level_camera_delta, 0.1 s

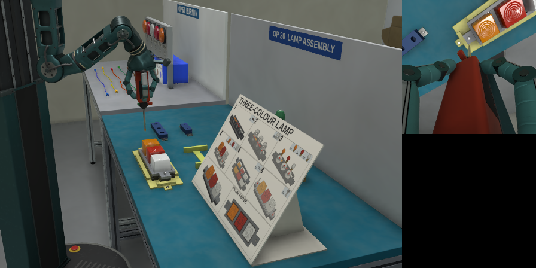R -198 392 1433, 1 100 0, -70 1 -72, 40, tips 0 -29 151, 23 13 151, -26 15 152. Base. Camera 608, 0 35 94, 100 -1 0

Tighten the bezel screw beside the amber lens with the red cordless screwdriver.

R504501499500500501485t499532483i468483481m538474470 B501500500
